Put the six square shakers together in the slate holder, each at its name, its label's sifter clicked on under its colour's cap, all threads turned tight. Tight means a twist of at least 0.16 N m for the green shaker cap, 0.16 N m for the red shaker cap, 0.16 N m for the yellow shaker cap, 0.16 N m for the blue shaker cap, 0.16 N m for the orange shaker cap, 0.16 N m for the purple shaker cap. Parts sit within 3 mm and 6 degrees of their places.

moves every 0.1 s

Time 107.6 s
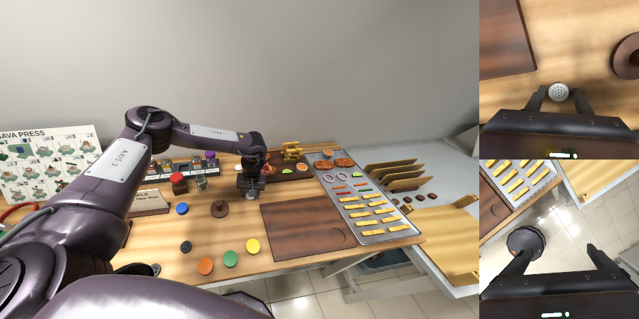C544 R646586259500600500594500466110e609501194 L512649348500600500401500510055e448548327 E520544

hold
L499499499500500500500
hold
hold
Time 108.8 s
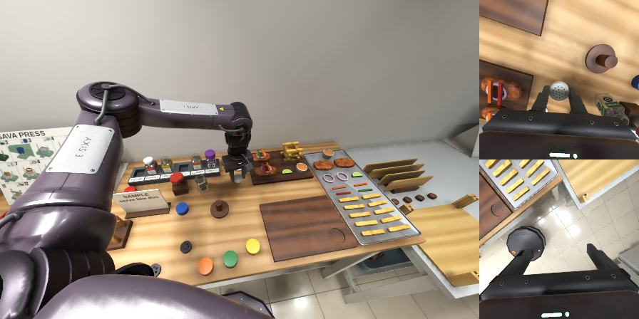C544 R646586259500600500594500466110e609501194 L496627358500600500410500456038e435535325 E520544

L447475532500456500500e474486491
L445478534500455500500e477493492
L445480533500455500500e482492492
L445481533500456500500e487492493
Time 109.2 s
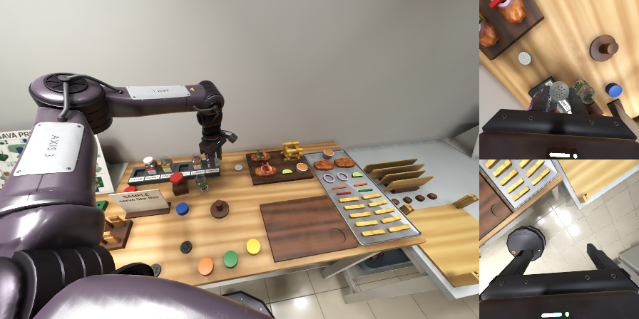C544 R646586259500600500594500466110e610501194 L473617372500600500458500409038e424530320 E520544

L446485533500459500500
L447492531500463501500
L455503526500471501500
L466512520500479501500
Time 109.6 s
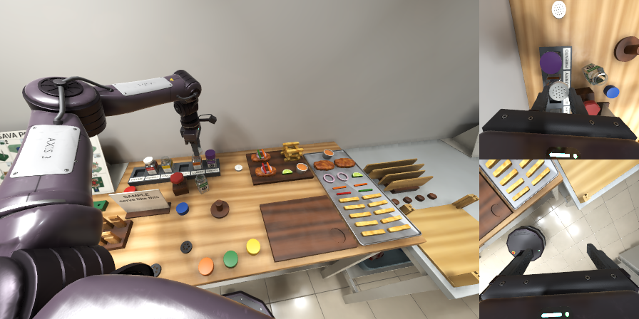C544 R646586259500600500594500466110e610501194 L452616385500600499508499400038e421531319 E520544

L480516511501488500500
L492515504501495500500
L498508500
hold
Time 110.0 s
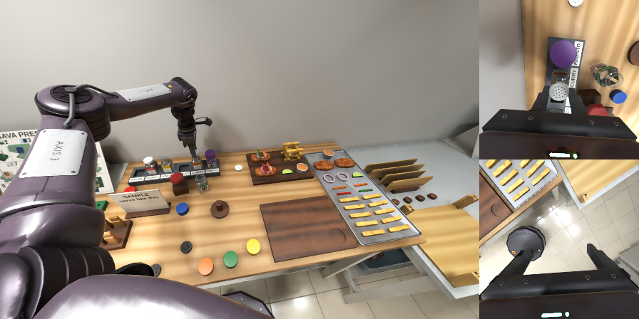C544 R646586258500600500594500466110e610501193 L448621387500600500516500401038e421535320 E520544

L500499498
hold
hold
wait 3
L500499498
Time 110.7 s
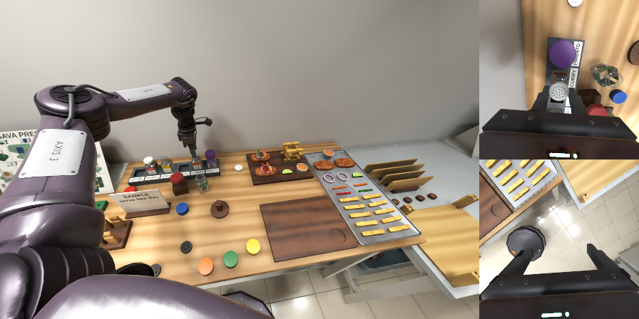C544 R646586259500600500594500466110e610501194 L448621387500600500516500401038e421535320 E520544

hold
hold
hold
L500503499
L500506499
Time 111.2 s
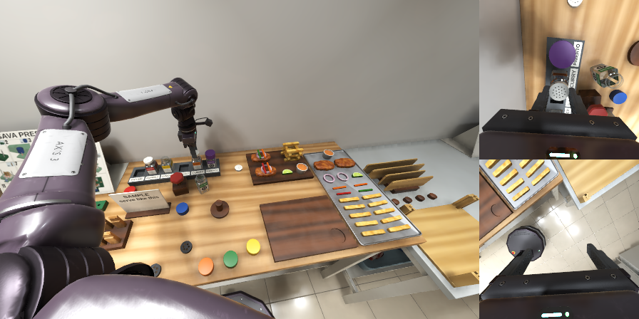C544 R646586259500600500594500466110e610501194 L448622387500600500516500401038e421535320 E520544

L500507498
L499508498
L499509498
L499510499
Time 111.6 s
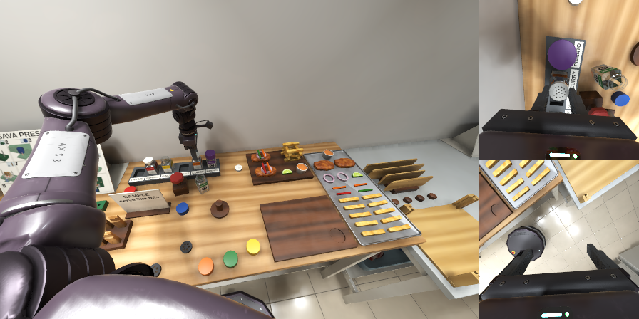C544 R646586259500600500594500466110e609501194 L448624387500600500516500401038e421536321 E520544

L499514499
L499517499
hold
L499515498
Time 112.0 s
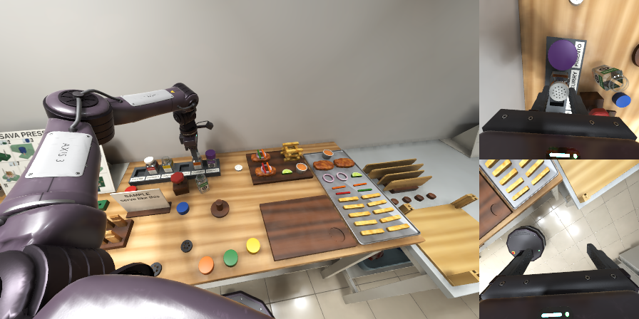C544 R646586259500600500594500466110e610501196 L448625389500600501516501401039e421537322 E520544

L499508498
L499501498
L499495498
L499490498
